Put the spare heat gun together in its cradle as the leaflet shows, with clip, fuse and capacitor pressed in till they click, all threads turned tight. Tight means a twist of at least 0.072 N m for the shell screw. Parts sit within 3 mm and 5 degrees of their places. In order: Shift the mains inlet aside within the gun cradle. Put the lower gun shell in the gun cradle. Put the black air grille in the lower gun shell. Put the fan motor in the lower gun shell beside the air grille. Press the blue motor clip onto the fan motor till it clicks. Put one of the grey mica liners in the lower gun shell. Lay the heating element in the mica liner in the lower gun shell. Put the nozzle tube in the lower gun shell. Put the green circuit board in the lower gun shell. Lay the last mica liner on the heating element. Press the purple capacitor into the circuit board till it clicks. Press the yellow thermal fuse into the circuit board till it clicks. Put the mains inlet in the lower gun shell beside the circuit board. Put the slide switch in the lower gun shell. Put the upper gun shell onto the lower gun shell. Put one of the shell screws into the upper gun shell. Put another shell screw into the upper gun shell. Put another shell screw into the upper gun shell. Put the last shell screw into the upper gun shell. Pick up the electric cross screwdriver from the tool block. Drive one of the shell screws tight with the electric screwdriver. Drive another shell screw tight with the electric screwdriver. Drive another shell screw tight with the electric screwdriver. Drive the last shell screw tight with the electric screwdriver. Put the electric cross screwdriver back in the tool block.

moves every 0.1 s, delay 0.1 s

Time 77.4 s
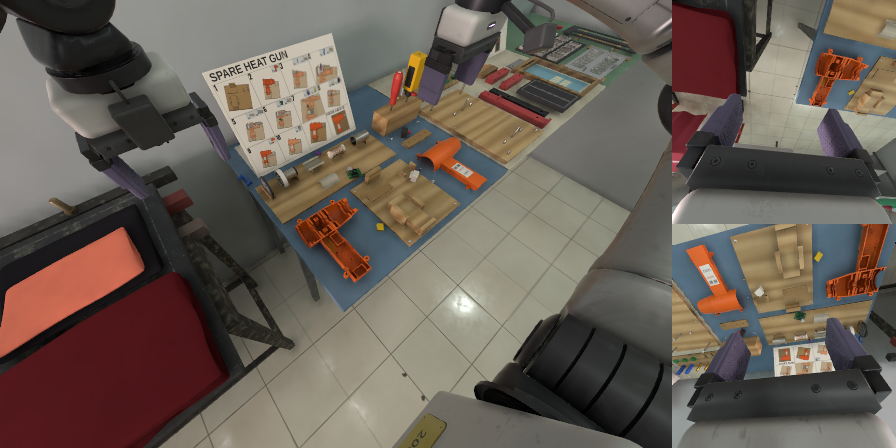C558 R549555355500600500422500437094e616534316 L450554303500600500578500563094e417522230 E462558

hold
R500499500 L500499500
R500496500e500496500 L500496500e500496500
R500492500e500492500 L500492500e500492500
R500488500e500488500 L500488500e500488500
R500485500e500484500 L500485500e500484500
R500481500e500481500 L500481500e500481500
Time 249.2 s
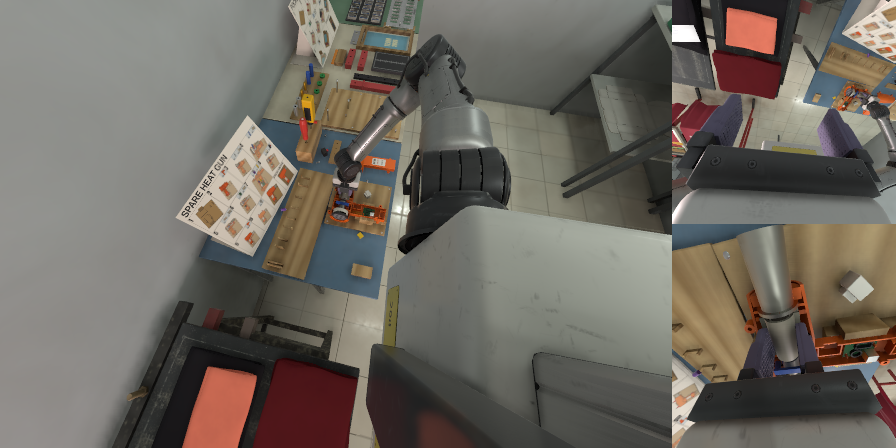C569 R509700363501600500598500478029e555588379 L423551219500600500516500599094e445521141 E420569

R500504500500500500500
R500503500
hold
hold
R500500500500500500507
hold
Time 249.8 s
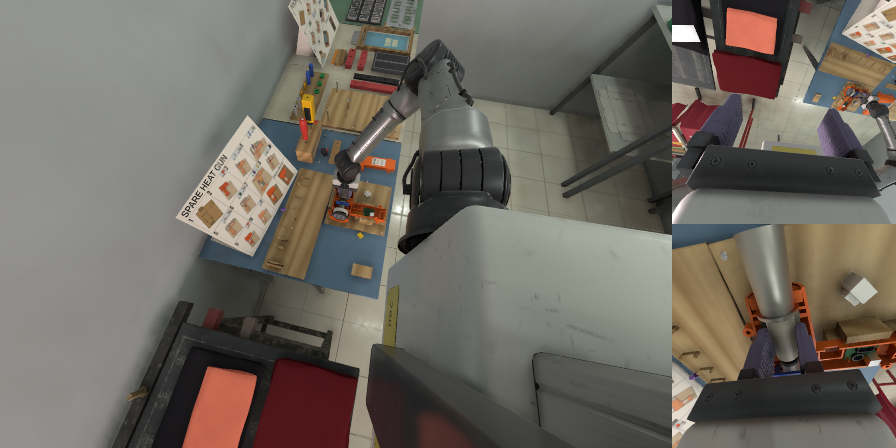C569 R509702363501600500598499479029e555590378 L423551219500600500516500599094e445521141 E420569

hold
hold
hold
hold
R500489500
R497478499500500500509
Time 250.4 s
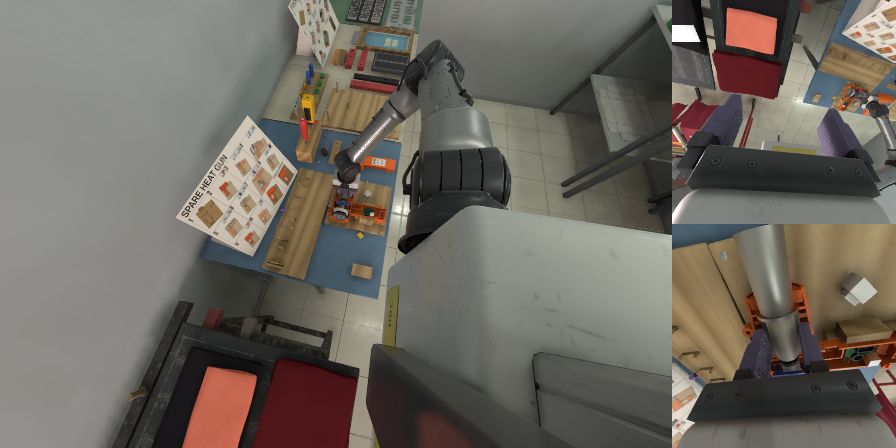C569 R509701363501600500598499479036e555590378 L423551219500600500516500599094e445521141 E420569

R484478497499497500500
R470485492497494500500
R458495486496492500500
R452504486496491500500
R450508485496491500500
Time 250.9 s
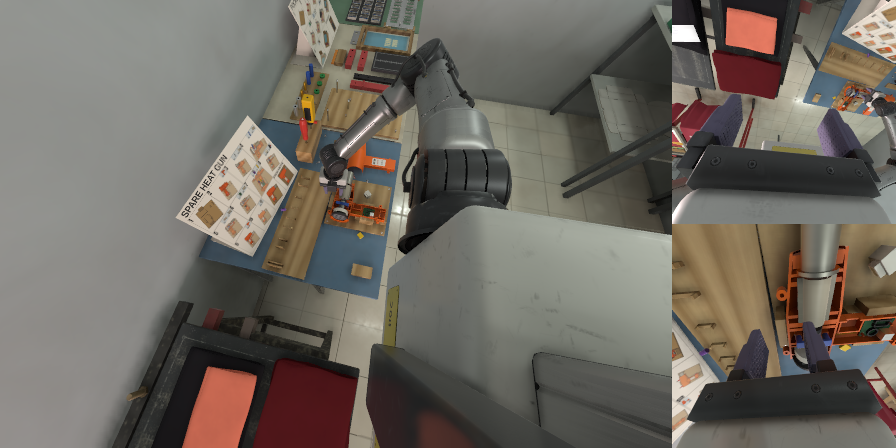C569 R495694359501600496599498488045e553590379 L423551219500600500516500599094e445521141 E420569

R450508485496491500500
R450508486496490500500
R450508486496490501500
R450507485497491501500
R451507486497491501500
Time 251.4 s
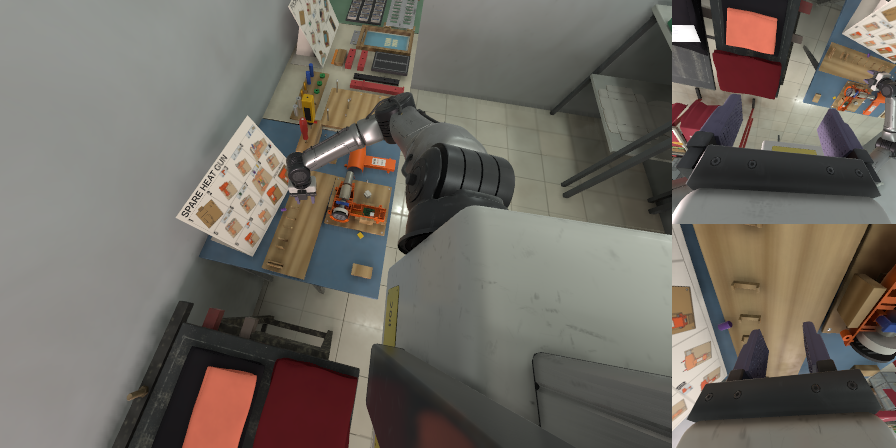C569 R467698351502599488600498507045e540614370 L423551219500600500516500599094e445521141 E420569

R456507487497492501500
R464506490497493501500
R474504493498495501500
R482502495499497500500
R490502497499498500500
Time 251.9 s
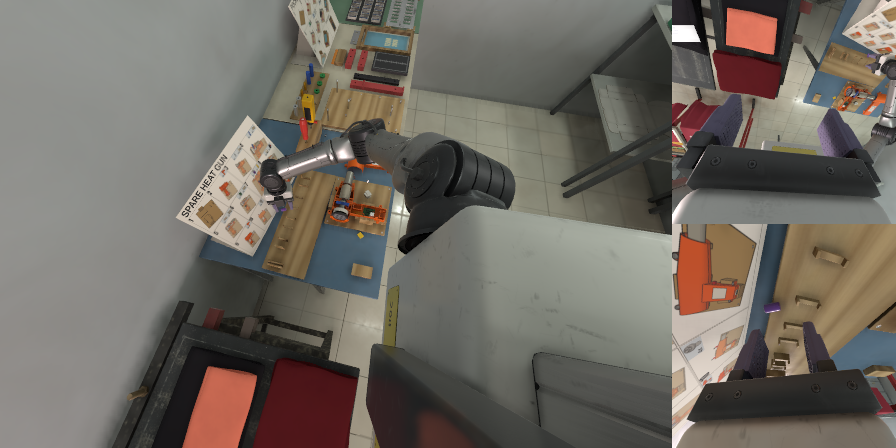C569 R447701345503599483598500519045e523625360 L423551219500600500516500599094e445521141 E420569

R494501498
hold
hold
hold
hold
R500509501500500500486
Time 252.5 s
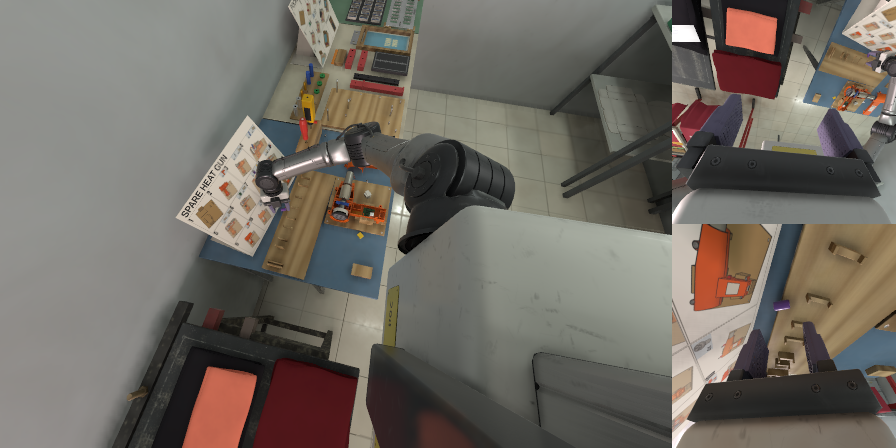C569 R445701344503598483598500521045e519626359 L423551219500600500516500599094e445521141 E420569

R500516501
R501517499
R501514500
R500512501501500500500
R499510500
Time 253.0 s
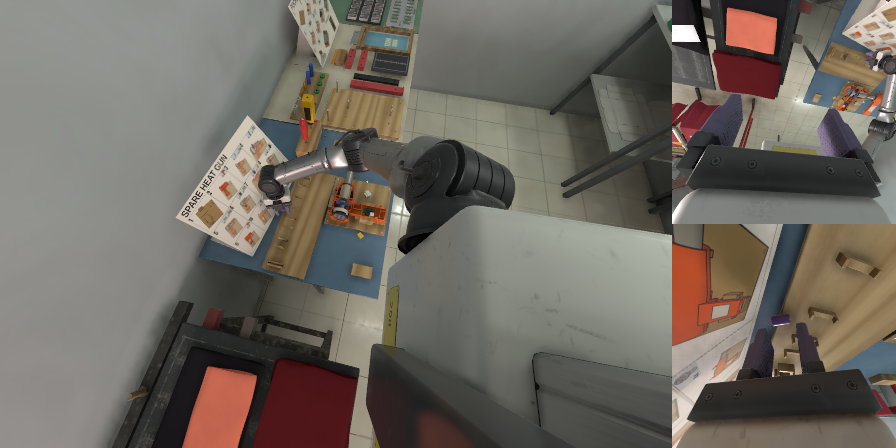C569 R445709345504598483598500521031e518629356 L423551219500600500516500599094e445521141 E420569

R500507499
R500504500
R500502501
hold
hold
R500500500500500500469
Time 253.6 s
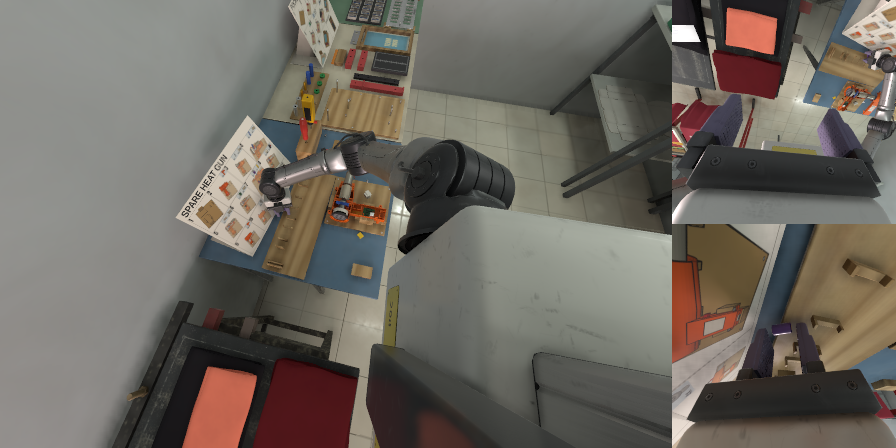C569 R445712344504599483598500521031e517630354 L423551219500600500516500599094e445521141 E420569

hold
hold
hold
hold
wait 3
R500491500
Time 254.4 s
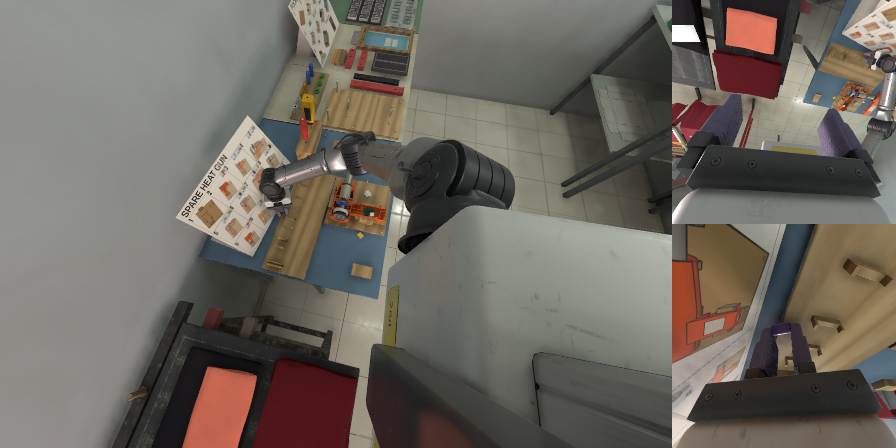C569 R445712344504599483598500521020e517630354 L423551219500600500516500599094e445521141 E420569

R502481500500499500500
R508477501500492500500
R516480501500484500500
R524490501501476500500
R529499501501471501500
